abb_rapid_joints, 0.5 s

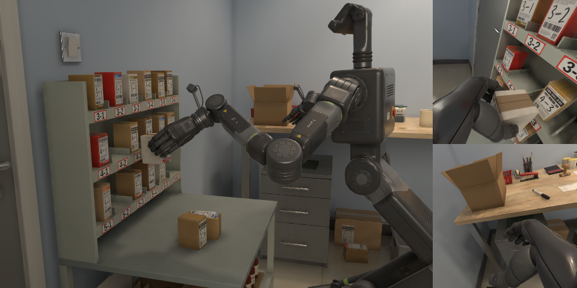R joints 10 44 0 134 -2 -100 118, 449 -420 961, 77 0 -64, 0 -100 0, 75, tips 15 2 124, 21 92 125, 4 92 125, -13 92 122, -27 90 109. L joints 22 58 -4 113 11 -88 125, 515 525 995, 78 7 -62, 9 -100 1, 50, tips 15 -12 125, 21 -77 125, 4 -77 125, -13 -76 121, -28 -74 110. Torso joints 264. Base. Camera -278 1477 1237, 51 -84 -19, -86 -52 -1
T_ROB_R: MoveAbsJ [9.9,44.2,0.0,133.8,-1.8,-100.1,118.4], vmax, fine, tool0;
T_ROB_R: g_MoveTo 75.1;
T_ROB_R: Set_thumb [15.1,1.8,124.4];
T_ROB_R: Set_index [20.9,91.8,125.5];
T_ROB_R: Set_middle [3.8,92.0,125.5];
T_ROB_R: Set_ring [-12.8,92.0,121.6];
T_ROB_R: Set_little [-27.0,89.9,108.9];
T_ROB_L: MoveAbsJ [21.7,58.5,-4.3,112.7,10.5,-88.3,124.9], vmax, fine, tool0;
T_ROB_L: g_MoveTo 50.0;
T_ROB_L: Set_thumb [15.1,-11.6,124.6];
T_ROB_L: Set_index [20.5,-76.5,125.3];
T_ROB_L: Set_middle [3.7,-76.7,124.6];
T_ROB_L: Set_ring [-12.8,-75.9,121.3];
T_ROB_L: Set_little [-27.5,-74.0,109.5];
Set_torso [264.4];
Set_base [0.0,0.0,0.0];

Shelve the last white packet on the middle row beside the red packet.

T_ROB_R: MoveAbsJ [9.8,44.2,0.0,133.7,-1.9,-100.0,118.4], vmax, fine, tool0;
T_ROB_R: g_MoveTo 75.5;
T_ROB_R: Set_thumb [15.1,1.9,124.4];
T_ROB_R: Set_index [20.8,92.1,125.4];
T_ROB_R: Set_middle [3.9,92.4,125.4];
T_ROB_R: Set_ring [-12.7,92.2,121.6];
T_ROB_R: Set_little [-27.7,93.3,107.5];
T_ROB_L: MoveAbsJ [30.4,59.4,-5.6,104.1,7.6,-93.8,125.5], vmax, fine, tool0;
T_ROB_L: g_MoveTo 35.5;
T_ROB_L: Set_thumb [14.9,-26.9,123.2];
T_ROB_L: Set_index [20.5,-68.6,124.1];
T_ROB_L: Set_middle [3.8,-72.9,123.8];
T_ROB_L: Set_ring [-12.5,-73.4,120.8];
T_ROB_L: Set_little [-27.5,-73.9,109.5];
